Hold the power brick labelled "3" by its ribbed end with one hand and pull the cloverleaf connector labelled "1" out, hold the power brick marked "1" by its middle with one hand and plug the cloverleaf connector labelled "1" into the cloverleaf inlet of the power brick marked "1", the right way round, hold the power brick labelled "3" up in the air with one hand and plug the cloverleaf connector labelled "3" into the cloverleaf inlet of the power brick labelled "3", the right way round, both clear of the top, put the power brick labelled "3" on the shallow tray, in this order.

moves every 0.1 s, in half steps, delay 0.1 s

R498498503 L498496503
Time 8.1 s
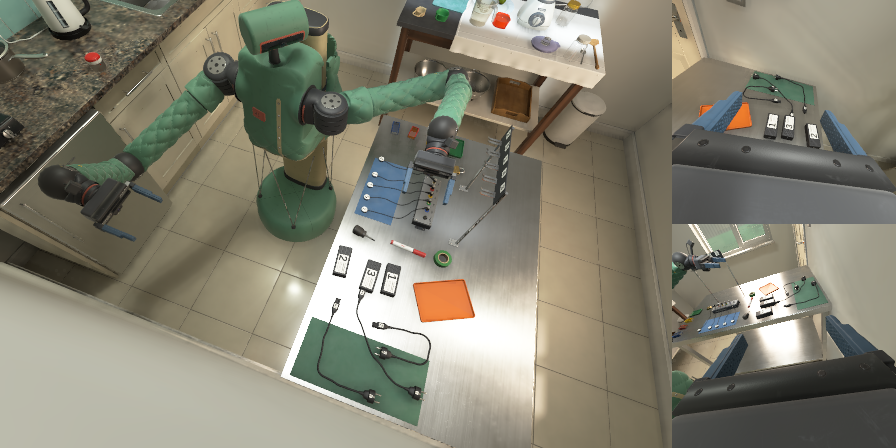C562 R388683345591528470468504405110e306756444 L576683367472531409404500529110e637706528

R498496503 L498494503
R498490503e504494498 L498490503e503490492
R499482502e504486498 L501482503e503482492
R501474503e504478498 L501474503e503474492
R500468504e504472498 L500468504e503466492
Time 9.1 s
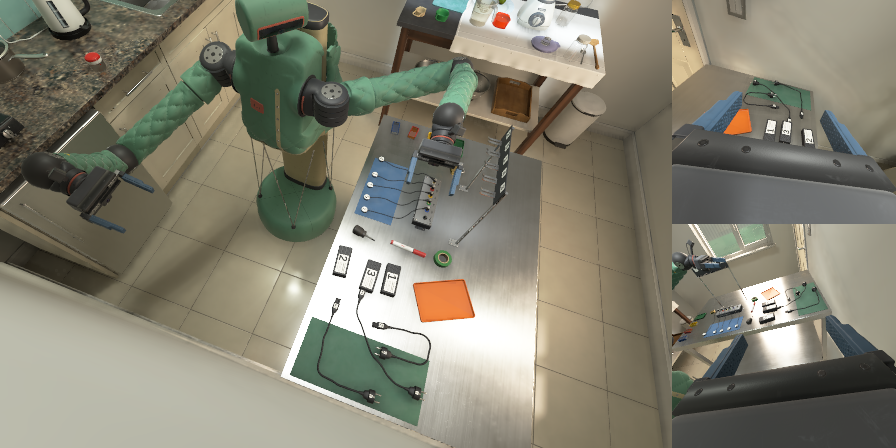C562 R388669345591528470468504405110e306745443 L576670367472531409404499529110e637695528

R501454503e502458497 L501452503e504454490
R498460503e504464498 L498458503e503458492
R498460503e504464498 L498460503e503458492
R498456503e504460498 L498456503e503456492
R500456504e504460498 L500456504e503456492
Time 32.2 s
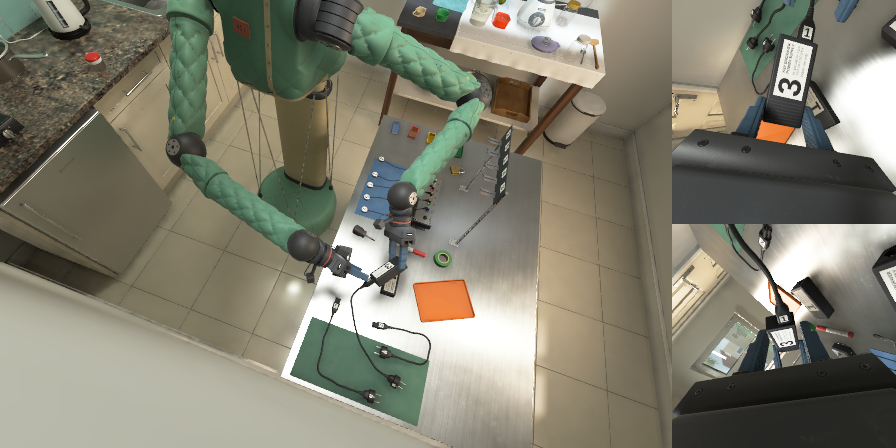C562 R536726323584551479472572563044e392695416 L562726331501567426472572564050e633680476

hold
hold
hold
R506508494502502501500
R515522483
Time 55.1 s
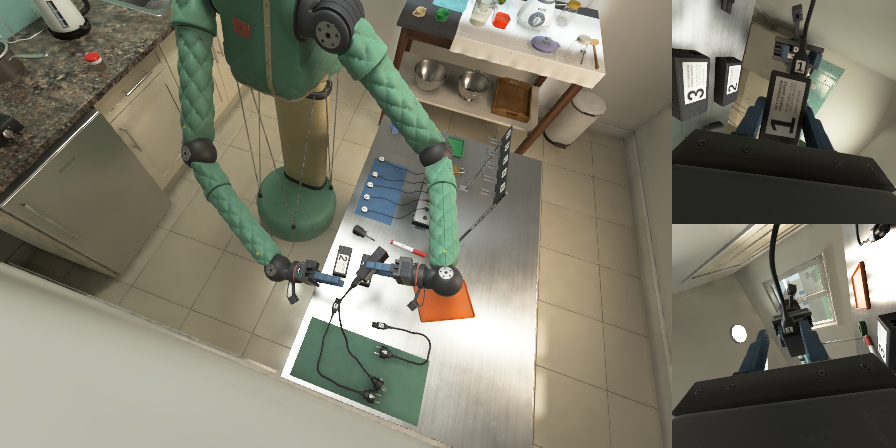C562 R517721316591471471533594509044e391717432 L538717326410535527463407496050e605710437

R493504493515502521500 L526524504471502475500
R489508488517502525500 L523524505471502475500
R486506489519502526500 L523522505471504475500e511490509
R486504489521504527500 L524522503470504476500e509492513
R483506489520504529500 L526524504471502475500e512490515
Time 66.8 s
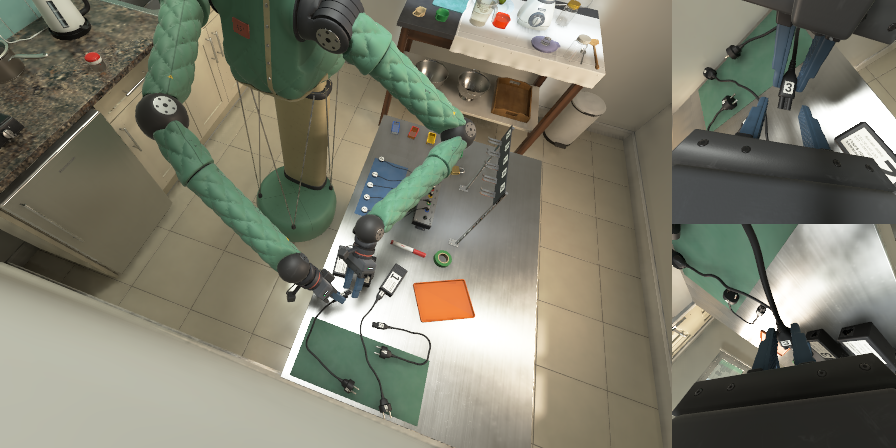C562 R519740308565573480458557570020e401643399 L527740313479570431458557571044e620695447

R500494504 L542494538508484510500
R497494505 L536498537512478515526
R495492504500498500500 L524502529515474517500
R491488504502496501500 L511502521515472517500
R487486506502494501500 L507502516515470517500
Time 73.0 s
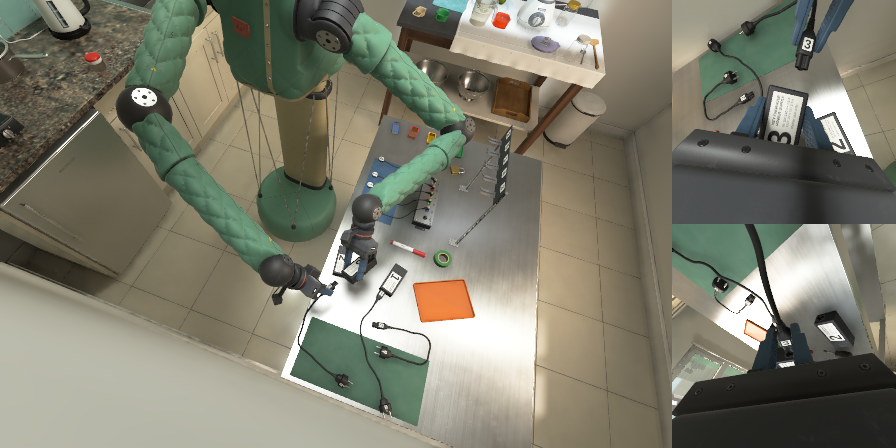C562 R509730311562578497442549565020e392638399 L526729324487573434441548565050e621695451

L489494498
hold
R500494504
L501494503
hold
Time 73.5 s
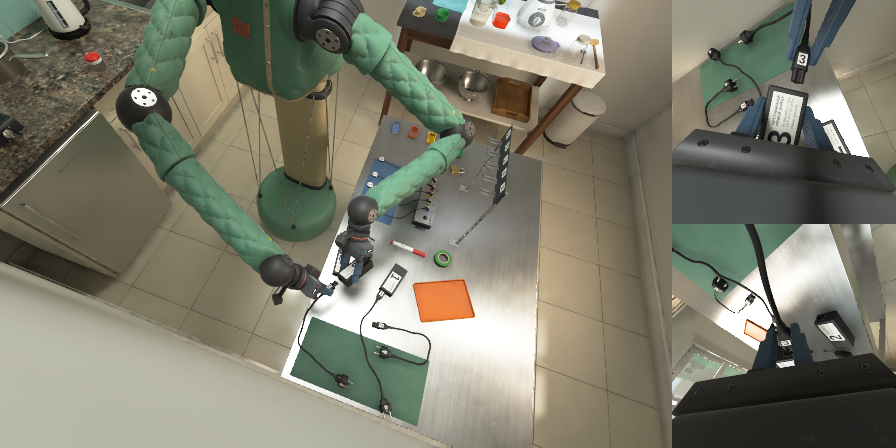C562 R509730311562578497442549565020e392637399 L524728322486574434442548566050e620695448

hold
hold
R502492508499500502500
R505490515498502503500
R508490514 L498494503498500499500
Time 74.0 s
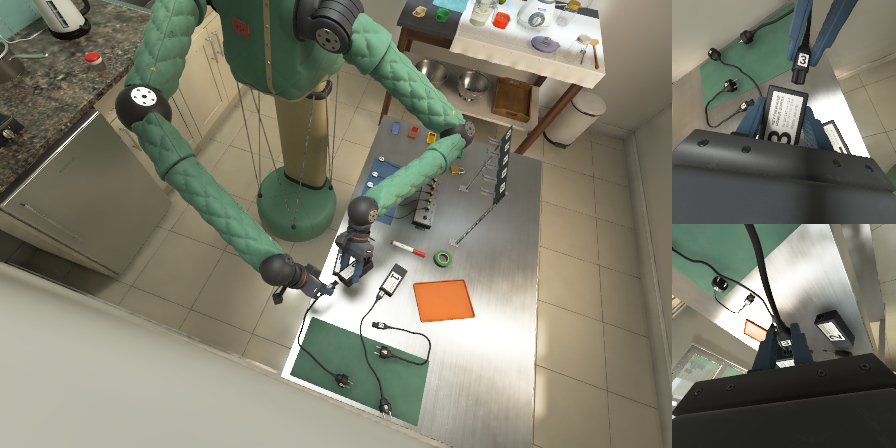C562 R509729312562578497442549566020e392637399 L524728321486574434442548566050e620695448

R507494511
R505496510
R505498510 L500496504
R506498509
R508496510
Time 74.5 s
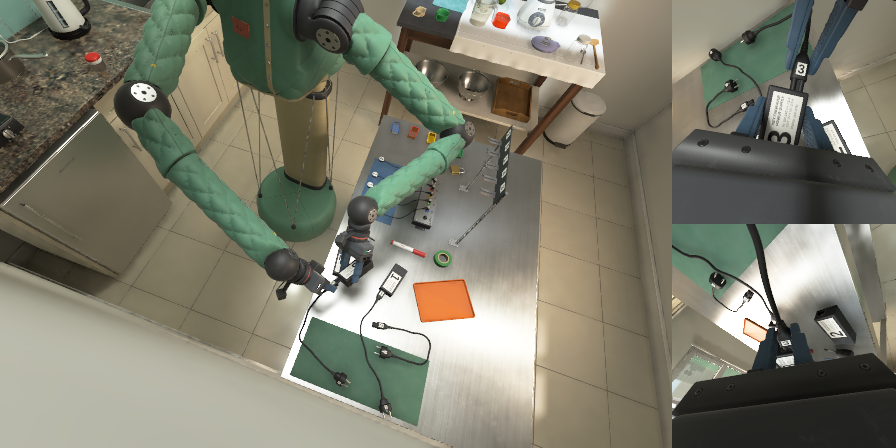C562 R511729314561579496442548566020e393634398 L524728322486573433442549565050e620696448

hold
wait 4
R500498504
hold
hold
hold
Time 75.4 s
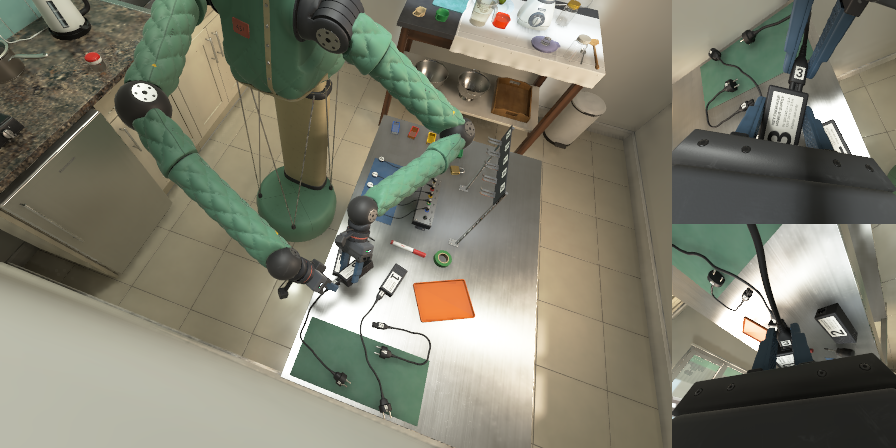C562 R512729315561579496442548566020e394634398 L524728322487573433442549565050e620696448

R505498510
R511498516
R518498521
R523498524
R523498524500498500500
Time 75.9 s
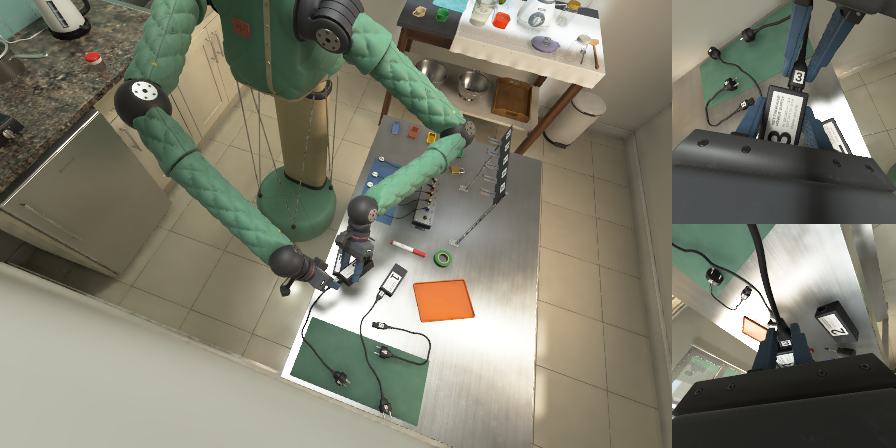C562 R514729316561579495443549566020e394633398 L524729322487574434443549566050e620695448

R521500523
R520500522
R514500516
R506498509
R497498501
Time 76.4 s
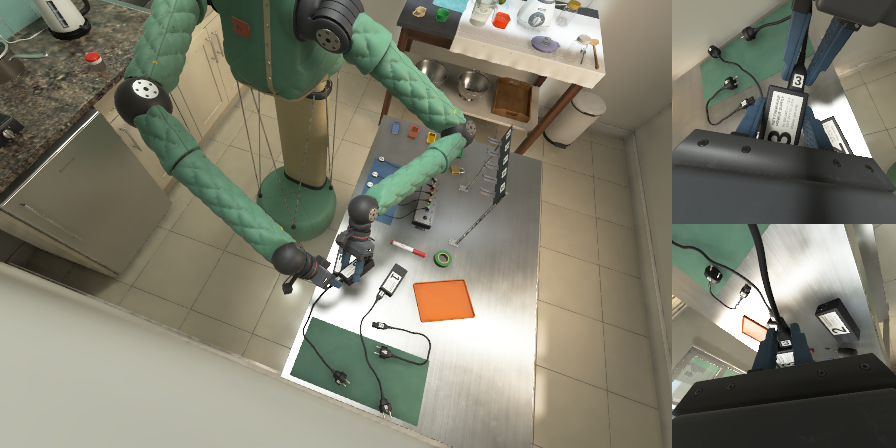C562 R515729317561579494443549566020e395632398 L525728323487574434443549566050e621695448

R490498496
R489498495
R490496496
hold
hold
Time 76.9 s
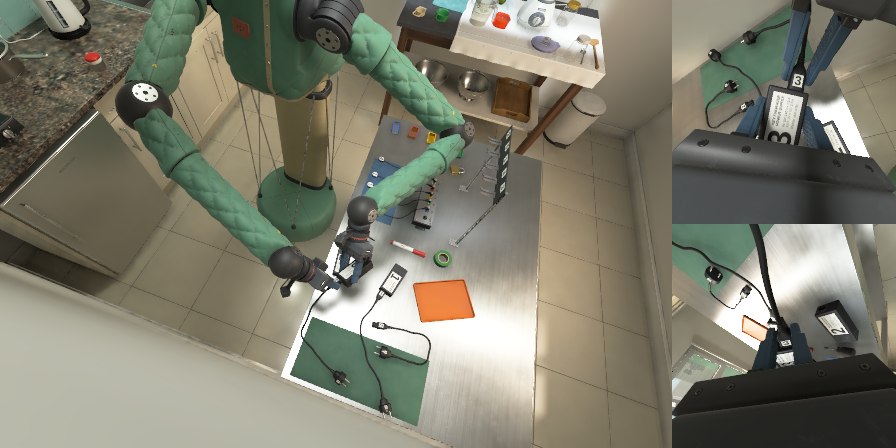C562 R514729316562579496442549566020e394634398 L524728321486573433442549565050e620696448

R494498501499500502524
hold
R493498500
hold
hold
hold
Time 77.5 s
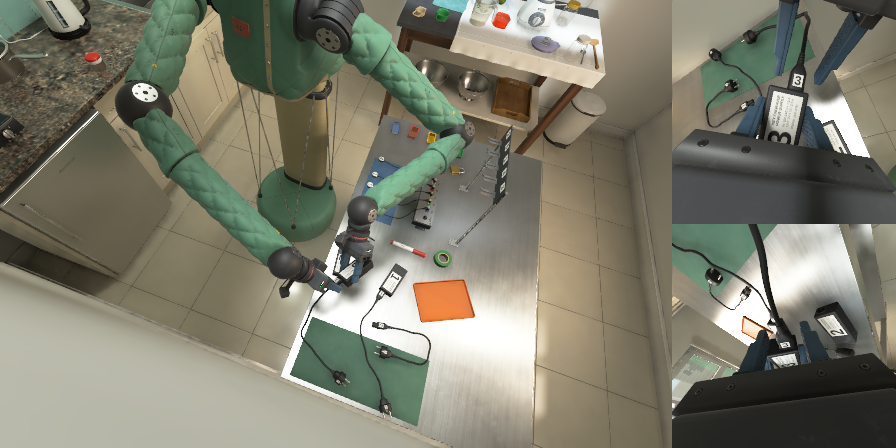C562 R513729316561579496442548565044e394634398 L524728322487573433442549565050e620696448

R498492503
R486480503
R471462505
R449444510
R431434520 L501494503
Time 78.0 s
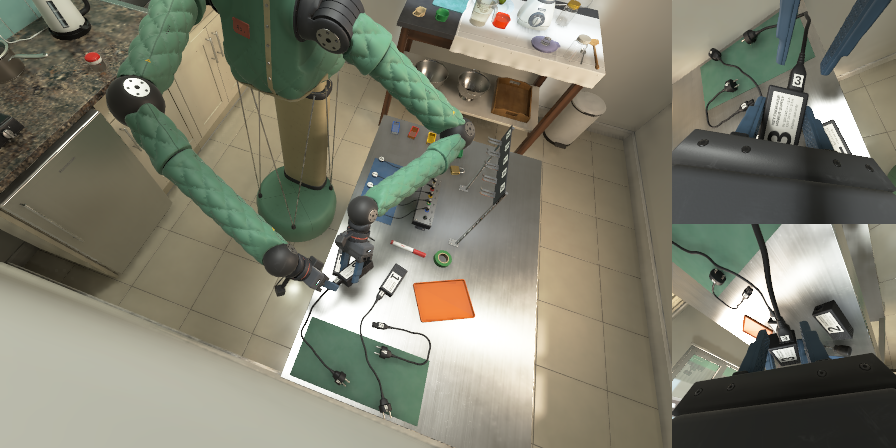C562 R509724316561579496442548565044e391631398 L524728322486573433442549565050e620696448

R415440530 L514490500501494503500
R411450536 L534486495503486507500
R417460538 L560482490505478510500
R429466534 L580480486506472513500
R445472527 L589480482506468513500
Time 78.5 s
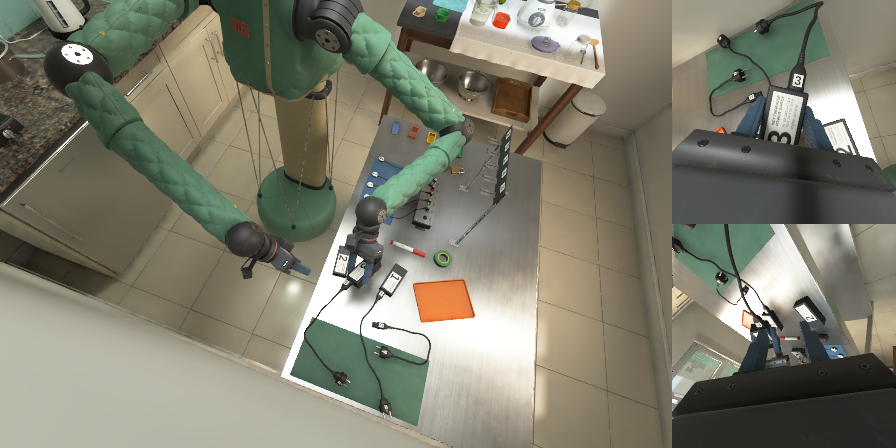C562 R488711324561579496442549565044e368615402 L533726320490575434432543560050e621696451

R458478521 L591482483508466514500
R477488514 L589486482507466516500e494512506
R487492506 L588490484507466516500
L588494484508466514500
L588498484508466514500
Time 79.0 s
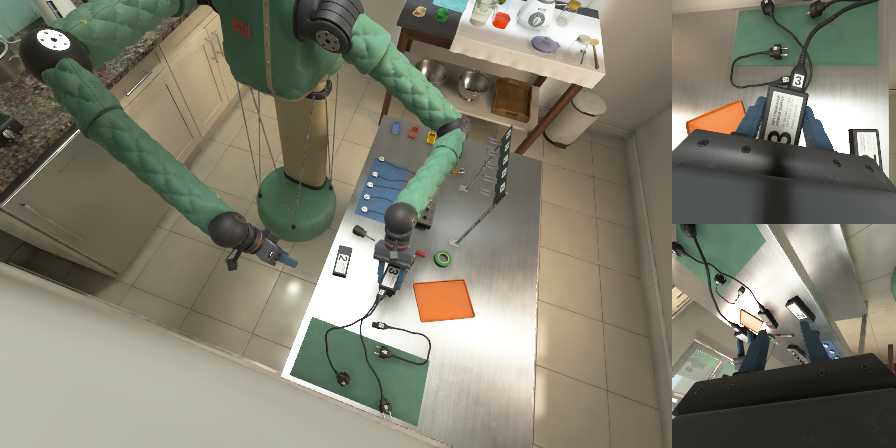C562 R481708327561579496442548565044e359611405 L557723314498578438412528538050e620699457

L585506485506468513500
R497496505 L588512484506468513500
R497496505 L587524486507466516500
L584534486507466516500
L585546485508468514500
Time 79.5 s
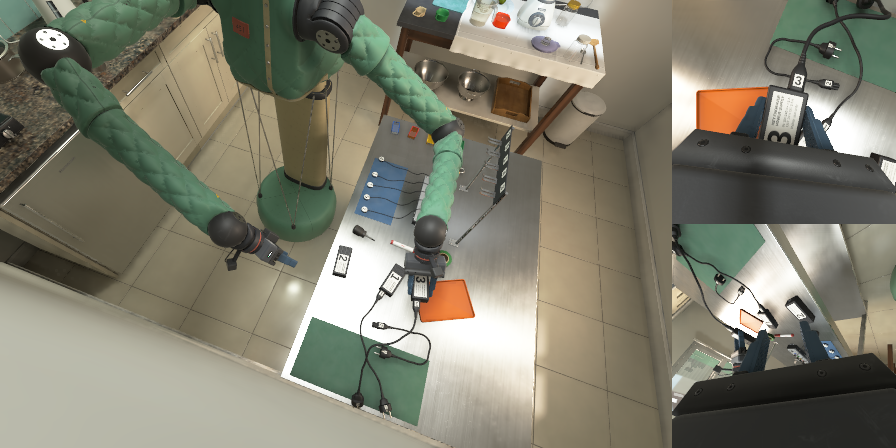C562 R480708328561579496442548565044e358610405 L581729309504583444401513511050e617705458

L582548485506470513500
L574548487504470512500
L563544490505474510500
L544536494503482507500
L524528499502490504500
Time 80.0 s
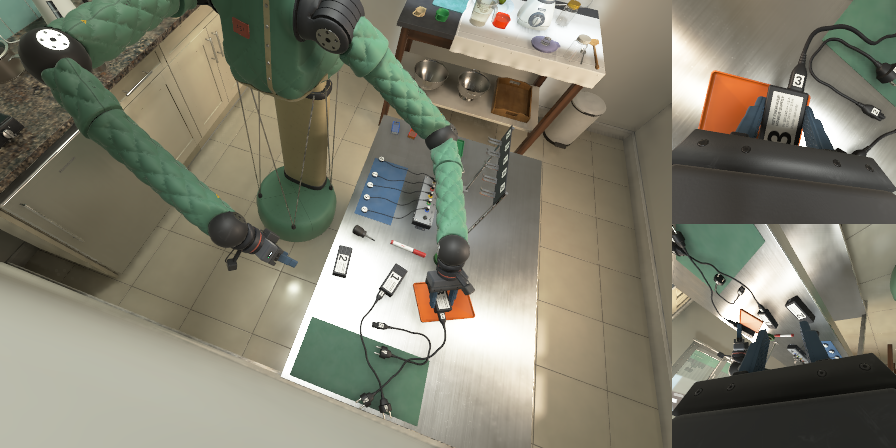C562 R480708327561579496442548565044e358611405 L601743304508587451401501486050e612710457

L511516502
L503504502500498500500
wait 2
L498494503
hold
L498498503
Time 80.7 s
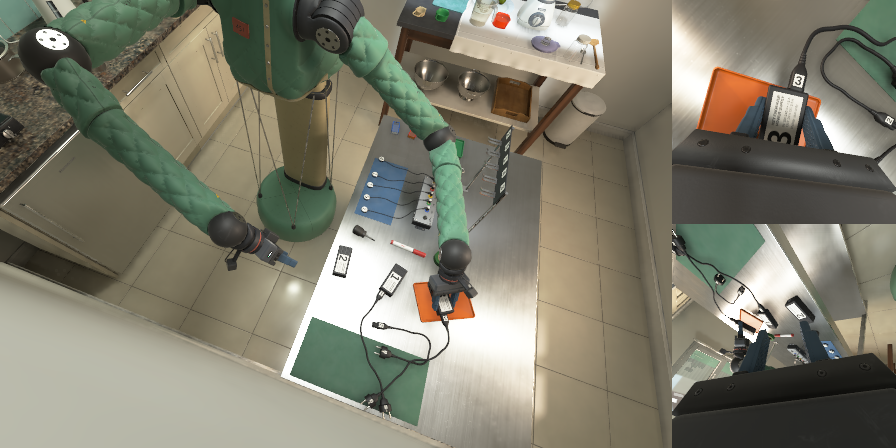C562 R480708328561579496442548565044e358610405 L603747304509587452402500483050e611711456

L498514503
L497530505497500501500
L497538505
L500534504498500499500
L498518503
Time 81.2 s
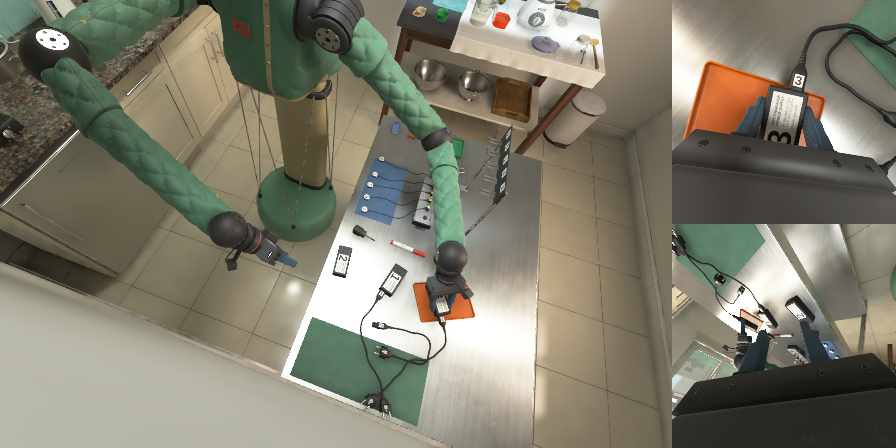C562 R480708328561579496442548565044e358611405 L602753304508587451401500483050e610714458

L498506503
hold
hold
L500498504500500500514
hold
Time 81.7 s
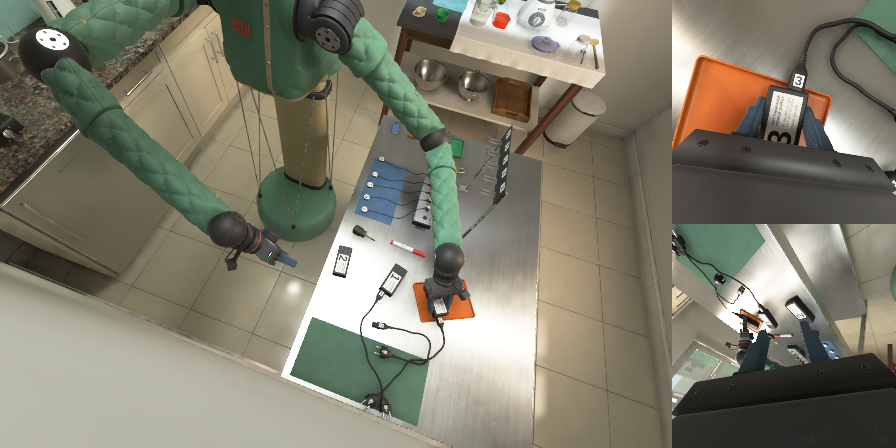C562 R480708328561579496442548565044e358611405 L602756304509586450401500483050e609715458

hold
L499496502
L499494502
L499484502
L498472503
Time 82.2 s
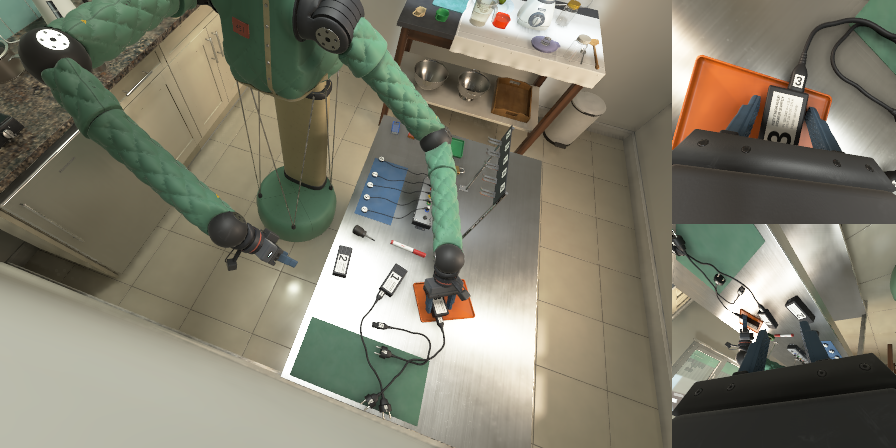C562 R480708328561579496442548565044e358611405 L602756304509586450401500483064e609715458

L498458503
L497452505500500500516e502492482
L487452509
L473452514
L462444519
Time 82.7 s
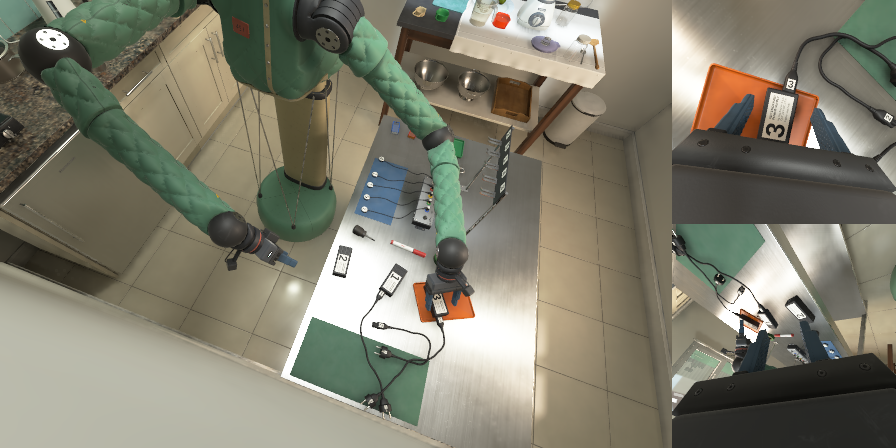C562 R480708328561579496442548565044e358610405 L601746305509586450401500483080e610713458

L457436520
L461444518
L469458516
L482476510
L492486505
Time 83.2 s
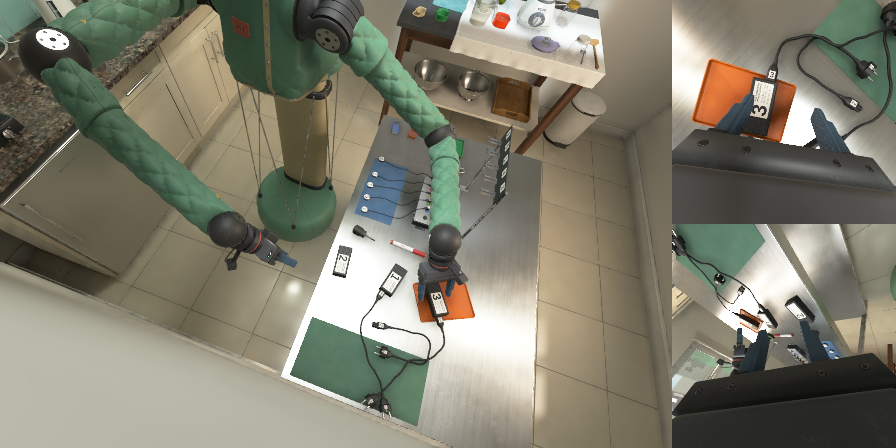C562 R480708328561579496442548565044e358611405 L591734309509586450401500483080e612711458

hold
hold
hold
hold
hold
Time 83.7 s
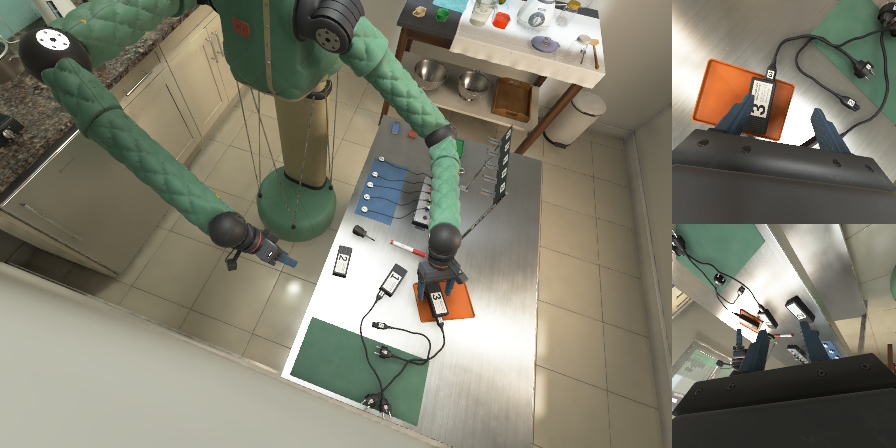C562 R480708328561579496442548565044e358611405 L591733309509586450401500483080e612710458

hold
hold
hold
hold
hold
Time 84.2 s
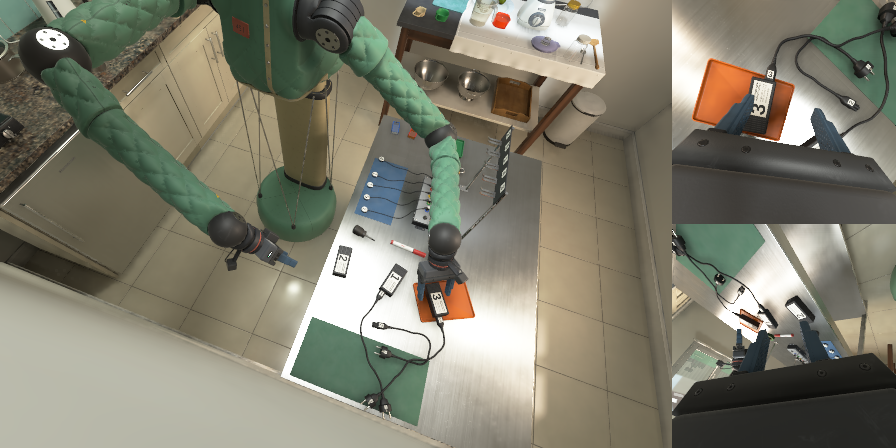C562 R480708328561579496442548565044e358611405 L591733309509586450401500483080e612710458

done
